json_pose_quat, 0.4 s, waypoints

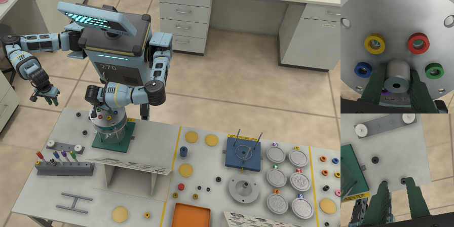R 390 -276 308, -1 1 -100, -1 -100 -1, 26. L 345 9 266, -27 7 -96, -25 -97 0, 33. Base. Camera 1203 547 1539, -58 -12 -81, -21 98 0
{"right": {"position": [0.390, -0.276, 0.308], "rotation": [0.003, -1.000, 0.003, 0.003], "gripper": 0.026}, "left": {"position": [0.345, 0.009, 0.266], "rotation": [0.017, -0.982, 0.124, 0.142], "gripper": 0.033}, "base": [0.000, 0.000, 0.000]}

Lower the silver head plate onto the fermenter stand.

{"right": {"position": [0.389, -0.275, 0.307], "rotation": [0.003, -1.000, 0.009, -0.001]}, "left": {"position": [0.345, 0.009, 0.268], "rotation": [0.016, -0.982, 0.124, 0.143], "gripper": 0.000}}
